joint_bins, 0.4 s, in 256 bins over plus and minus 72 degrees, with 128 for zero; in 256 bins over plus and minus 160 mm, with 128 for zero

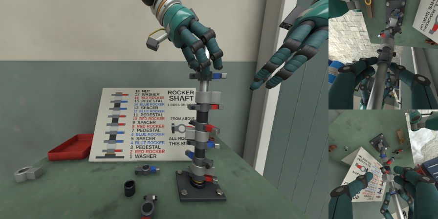R joints -22 117 56 118 134 -55 -117, 425 -204 279, 12 56 -82, -89 42 16, 43, tips 0 -30 145, 12 29 146, -12 30 146. L joints 142 48 -100 95 -35 53 56, 446 -95 303, -19 -53 -83, 98 -8 -17, 26, tips 0 20 145, 12 -19 146, -12 -28 147. Torso joints 384. Base. Head 0 11. Camera 189 0 263, 98 0 -19, 0 -100 0

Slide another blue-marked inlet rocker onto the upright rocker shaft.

128 128 128 128 128 128 128 87 128 128 128 128 128 128 128 128 128 125 127 127 130 126 124 128 23 128 128 128 128 128 128 128 128 128 128 128 128 128 128 128
